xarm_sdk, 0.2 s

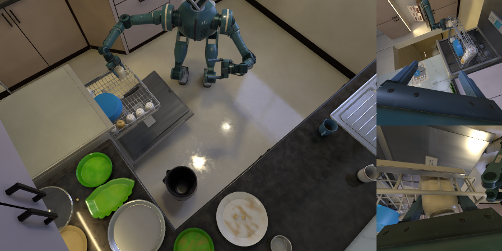R 398 -546 626, 18 41 -89, -92 38 -1, 73. L 500 131 894, 5 -99 -10, 53 12 -84, 98. Base. Camera 1514 117 2158, -43 -5 -90, -12 99 0
right.set_servo_cartesian([398.4, -546.5, 625.7, -179.6, 26.8, -112.3])
right.set_gripper_position(562)
left.set_servo_cartesian([500.4, 130.7, 893.5, -97.1, 32.1, 179.4])
left.set_gripper_position(759)
base.move(0.0, 0.0, 0.0)

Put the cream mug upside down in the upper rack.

right.set_servo_cartesian([397.0, -549.2, 620.7, -179.9, 26.4, -112.4])
right.set_gripper_position(678)
left.set_servo_cartesian([500.6, 130.2, 893.5, -97.1, 32.1, 179.3])
base.move(0.1, 0.0, 0.0)
